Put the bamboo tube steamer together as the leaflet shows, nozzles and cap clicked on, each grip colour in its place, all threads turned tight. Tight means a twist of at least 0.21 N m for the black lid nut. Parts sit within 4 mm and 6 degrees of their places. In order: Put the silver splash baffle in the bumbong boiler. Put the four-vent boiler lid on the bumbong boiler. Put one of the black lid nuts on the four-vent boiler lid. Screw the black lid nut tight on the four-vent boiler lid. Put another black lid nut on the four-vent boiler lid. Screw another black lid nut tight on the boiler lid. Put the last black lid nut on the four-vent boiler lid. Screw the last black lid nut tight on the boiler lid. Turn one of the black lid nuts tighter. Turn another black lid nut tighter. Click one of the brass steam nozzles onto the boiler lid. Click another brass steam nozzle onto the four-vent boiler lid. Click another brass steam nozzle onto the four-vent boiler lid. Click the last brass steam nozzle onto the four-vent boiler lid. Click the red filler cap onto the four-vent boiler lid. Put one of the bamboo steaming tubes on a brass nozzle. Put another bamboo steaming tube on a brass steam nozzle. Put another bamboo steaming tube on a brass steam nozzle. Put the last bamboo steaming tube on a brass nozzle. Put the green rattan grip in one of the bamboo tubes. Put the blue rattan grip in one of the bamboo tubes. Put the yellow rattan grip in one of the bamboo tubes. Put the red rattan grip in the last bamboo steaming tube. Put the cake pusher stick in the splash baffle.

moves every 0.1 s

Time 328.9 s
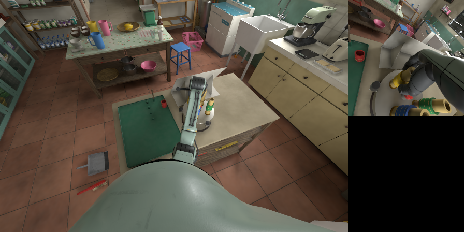C554 R530666409500600501519499598048t519523649i531589650m508589650r487548579e511648304 E491554

hold
R497490500t500497500i500503500m500503500
R493481500500499500500t500494500i500507500m500507500
R478480500500496500500t500493500
R463485501499494500500
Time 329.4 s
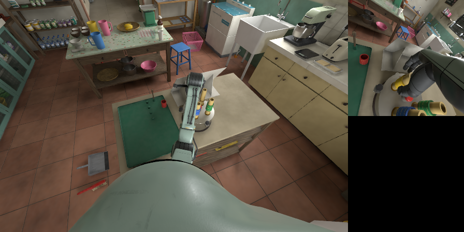C554 R523659409500600501516499599060t519517649i531596650m508596650r487548580e510647306 E491554

R454495502499493500500
R450505504500493500500
R450511509500493500500
R453512516500493500500
R458512525500493501500
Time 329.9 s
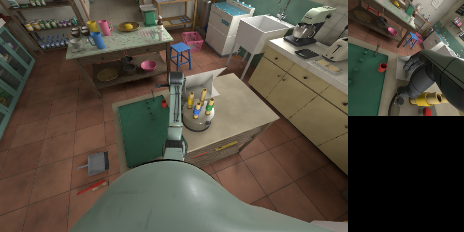C554 R497662415501600500502500600062t519516649i531596650m508596650r487548580e500647309 E491554

R462512532500493501500
R467514537500493500500
R471516538501493500500
R476521534501494501500
R482527528501495501500
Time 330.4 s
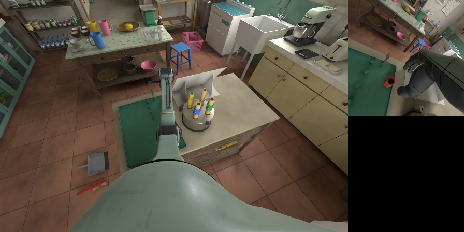C554 R480672434500600498489502599062t519516649i531596650m508596650r487548580e494635321 E491554

R491525517
R497519506
R500511501502500500500
hold
hold
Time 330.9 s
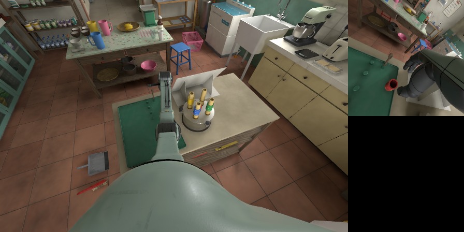C554 R479679437500600500488500599062t519516649i531596650m508596650r487548580e493633323 E491554

R500501500
R500505500e500505499
R500512500e500513499
R500520500e500520499
R500525500e500522499
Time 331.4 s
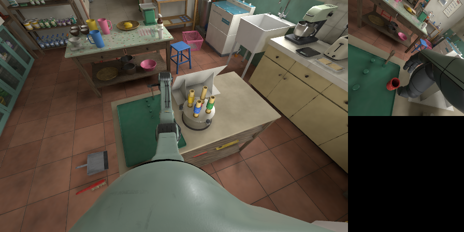C554 R479680437500600500488500599062t519516649i531596650m508596650r487548580e493632323 E491554

R500526500e500521499
R500522500e500520500
R500519500e500520500
R500514500e500520500
R500507500e500513500
